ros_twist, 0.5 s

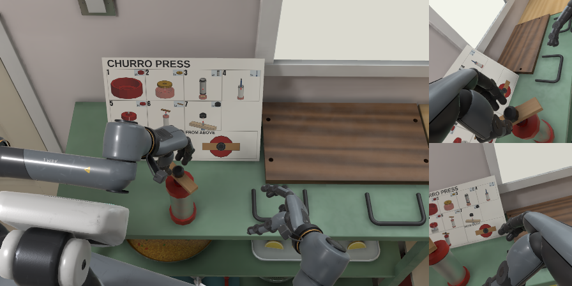R 443 -147 202, 6 76 -65, 100 -9 -1, 88, tips 17 -5 123, 28 99 125, 6 99 125, -13 40 66. L 470 66 250, -2 0 -100, -92 40 1, 27, tips 17 -25 124, 25 -68 124, 6 -68 125, -13 -41 67. Base. Camera -59 -193 1223, 52 17 -84, 31 -95 0

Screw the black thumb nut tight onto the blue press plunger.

right_twist: {linear: {x: 0.000, y: 0.000, z: 0.000}, angular: {x: 0.00, y: 0.00, z: 0.00}}
right_gripper: {position: 0.088}
right_thumb: {thumb_x: 0.000, thumb_y: 0.000, thumb_z: 0.000}
right_index: {index_x: 0.000, index_y: 0.000, index_z: 0.000}
right_middle: {middle_x: 0.000, middle_y: 0.000, middle_z: 0.000}
right_ring: {ring_x: 0.000, ring_y: 0.000, ring_z: 0.000}
left_twist: {linear: {x: -0.001, y: -0.005, z: 0.001}, angular: {x: 0.00, y: -0.03, z: 1.26}}
left_gripper: {position: 0.027}
left_thumb: {thumb_x: 0.000, thumb_y: 0.000, thumb_z: 0.000}
left_index: {index_x: 0.000, index_y: 0.000, index_z: 0.000}
left_middle: {middle_x: 0.000, middle_y: 0.000, middle_z: 0.000}
left_ring: {ring_x: 0.000, ring_y: 0.000, ring_z: 0.000}
cmd_vel: {linear: {x: 0.000, y: 0.000}, angular: {z: 0.000}}
